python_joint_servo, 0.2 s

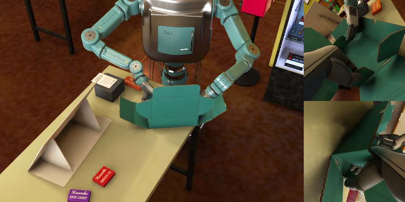R joints 81 44 -97 110 11 -37 0, 589 -108 40, 82 -14 -56, 11 99 -8, 26, tips 15 25 125, 21 66 125, 4 66 125. L joints 76 28 -59 69 90 -74 -51, 594 123 64, 2 0 -100, -13 99 0, 0, tips 16 -40 123, 17 -51 125, 6 -45 62. Torso joints 233. Base. Camera 1859 26 1385, -70 -7 -71, -9 100 -1
right.servo_j([1.419, 0.760, -1.690, 1.924, 0.185, -0.644, 0.006])
right.gripper.move(0.026)
right.move_thumb(0.015, 0.025, 0.125)
right.move_index(0.021, 0.066, 0.125)
right.move_middle(0.004, 0.066, 0.125)
left.servo_j([1.334, 0.485, -1.023, 1.210, 1.579, -1.294, -0.896])
left.gripper.move(0.000)
left.move_thumb(0.016, -0.040, 0.123)
left.move_index(0.017, -0.051, 0.125)
left.move_middle(0.006, -0.045, 0.062)
torso.move(0.233)
base.move(0.000, 0.000, 0.000)

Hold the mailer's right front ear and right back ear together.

right.servo_j([1.399, 0.733, -1.684, 1.859, 0.163, -0.616, 0.008])
right.gripper.move(0.023)
right.move_thumb(0.015, 0.024, 0.124)
right.move_index(0.021, 0.062, 0.125)
right.move_middle(0.004, 0.062, 0.125)
left.servo_j([1.333, 0.478, -1.025, 1.195, 1.581, -1.297, -0.902])
left.move_thumb(0.025, -0.067, 0.109)
left.move_index(0.023, -0.022, 0.108)
left.move_middle(0.006, -0.046, 0.062)
